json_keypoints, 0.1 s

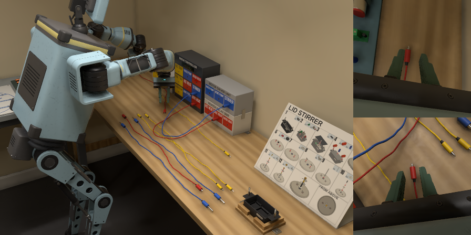R 497 -60 61, -33 -52 -79, -85 53 1, 28. L 656 552 60, 11 60 -79, 99 -17 1, 29. Base. Camera -513 -1683 970, 49 74 -47, 83 -55 0
{"right": {"points": [536.1, 2.0, 156.2, 517.4, -73.0, 61.3, 476.3, -47.5, 61.6]}, "left": {"points": [642.4, 480.4, 155.2, 680.0, 547.8, 60.1, 631.3, 556.3, 59.7]}, "base": [0.0, 0.0, 0.000]}

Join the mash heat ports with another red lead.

{"right": {"points": [537.2, 1.0, 146.5, 517.3, -73.5, 51.3, 476.7, -47.1, 51.5]}, "left": {"points": [644.3, 480.8, 145.1, 680.7, 549.1, 50.1, 631.9, 556.6, 49.6]}}
